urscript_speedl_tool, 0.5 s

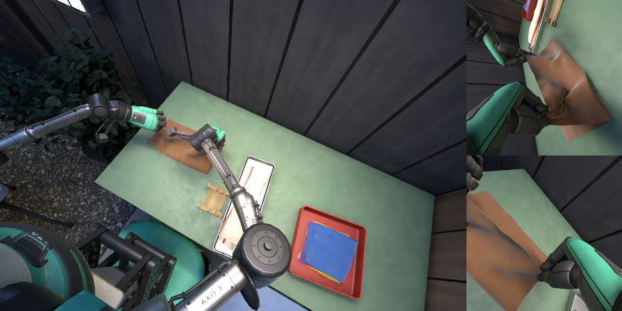R -55 717 375, -2 99 -13, 20 13 97, 0, tips 12 42 125, 18 50 125, 4 50 128, -13 47 121, -27 49 109. L -254 717 471, 21 83 51, -93 1 37, 0, tips 14 -44 124, 20 -52 126, 4 -49 126, -12 -47 122, -27 -49 109. Base. Camera 1560, 5 90 43, 100 -5 0

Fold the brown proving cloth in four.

speedl(in_tool([-0.016, 0.073, 0.064, 0.30, 0.01, -0.01]), a=5) # right
rq_move(255) # right
set_thumb([0.000, 0.000, 0.000]) # right
set_index([0.000, 0.000, 0.000]) # right
set_middle([0.000, 0.000, 0.000]) # right
set_ring([0.000, 0.000, 0.000]) # right
set_little([0.000, 0.000, 0.000]) # right
speedl(in_tool([-0.016, -0.005, 0.097, 0.08, 0.33, -0.04]), a=5) # left
rq_move(255) # left
set_thumb([0.000, 0.000, 0.000]) # left
set_index([0.000, 0.000, 0.000]) # left
set_middle([0.000, 0.000, 0.000]) # left
set_ring([0.000, 0.000, 0.000]) # left
set_little([0.000, 0.000, 0.000]) # left
set_base([0.000, 0.000, 0.000])
